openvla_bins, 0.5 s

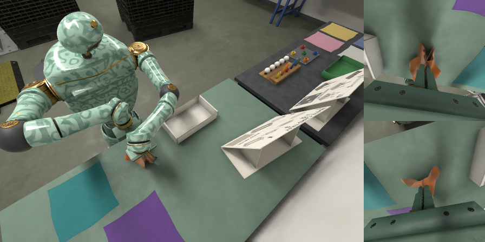R -222 102 779, 13 70 70, 80 -49 34, 2. L -174 149 746, -14 40 91, -79 50 -34, 4. Base. Camera 818, 0 -57 -82

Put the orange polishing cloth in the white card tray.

122 106 108 128 128 128 3 122 106 108 128 128 128 5 128 128 128
